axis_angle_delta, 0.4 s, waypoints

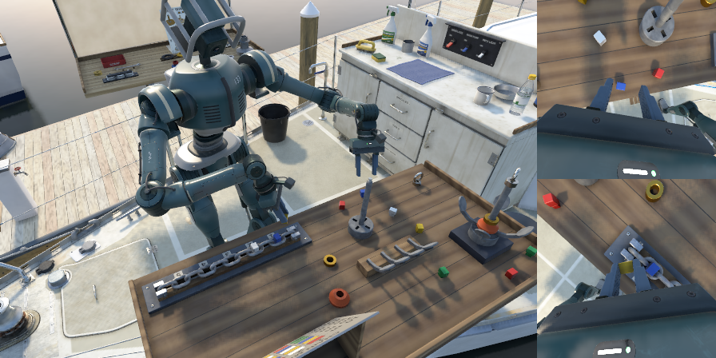R 503 -81 98, 32 25 -91, 64 -77 1, 23. L 566 265 119, 32 -25 -91, -61 -79 0, 46. Base. Camera 1070 -621 913, -58 50 -64, 67 74 -3

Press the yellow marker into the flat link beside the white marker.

right position: -1.9 -16.2 0.1; rotation: 0.00 0.02 1.00 25.3; gripper: 0.0
left position: 0.0 0.0 0.0; rotation: 0.97 -0.03 0.24 0.1
